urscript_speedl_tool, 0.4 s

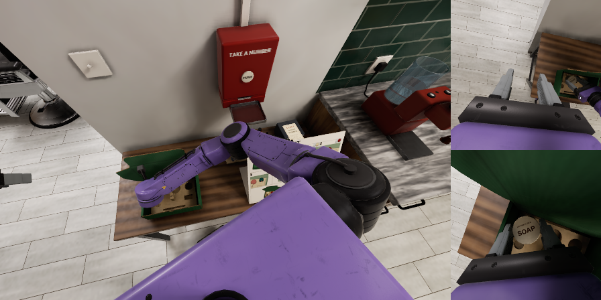R -314 733 239, -33 87 37, 75 0 66, 54. L -602 465 171, -9 91 41, 98 0 21, 50. Base. Head -32 60. Camera 831, 0 86 51, 100 0 0

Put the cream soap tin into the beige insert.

speedl(in_tool([-0.041, 0.000, 0.073, 0.00, 0.00, 0.00]), a=5) # right
rq_move(135) # right
speedl(in_tool([0.000, 0.000, 0.000, 0.00, 0.00, 0.00]), a=5) # left
rq_move(119) # left
set_base([0.000, 0.000, 0.000])
set_head([0.00, 0.00])
